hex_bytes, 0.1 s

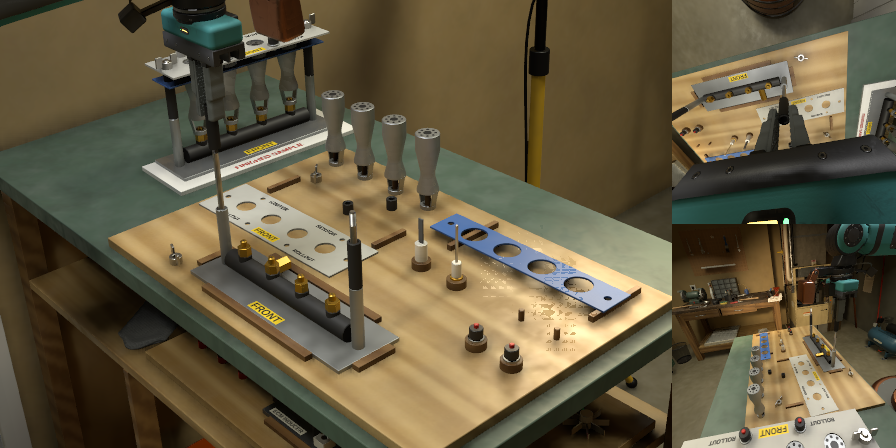R -182 510 1237, 0 100 0, -64 0 77, 15. Camera 1608, -2 48 87, 100 5 0

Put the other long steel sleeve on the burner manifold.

8018008CF800800800FFF
